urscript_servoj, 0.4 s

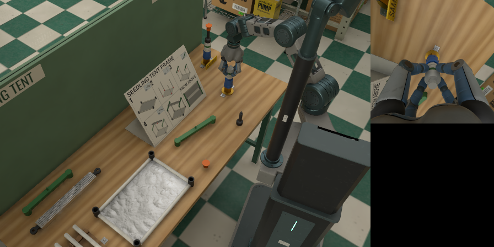R joints -27 -40 39 81 0 60 -170, 390 495 145, 0 0 -100, -55 -84 0, 30, tips 0 -23 157, 25 0 157, 0 25 157, -24 0 157. Torso joints 588. Base. Camera -911 156 1336, 58 26 -77, 41 -91 0
servoj([-0.4684, -0.6906, 0.6848, 1.4172, -0.0055, 1.0438, -2.9707])
rq_move(207)
set_thumb([0.000, -0.023, 0.157])
set_index([0.025, 0.000, 0.157])
set_middle([0.000, 0.025, 0.157])
set_ring([-0.024, 0.000, 0.157])
set_torso([0.588])
set_base([0.000, 0.000, 0.0000])

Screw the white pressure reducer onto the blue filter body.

servoj([-0.4688, -0.6843, 0.6987, 1.4318, -0.0171, 1.0098, -2.8928])
rq_move(231)
set_thumb([0.000, -0.011, 0.152])
set_index([0.007, 0.001, 0.149])
set_middle([0.000, 0.005, 0.148])
set_ring([-0.005, 0.001, 0.148])
set_base([0.000, 0.000, -0.0001])
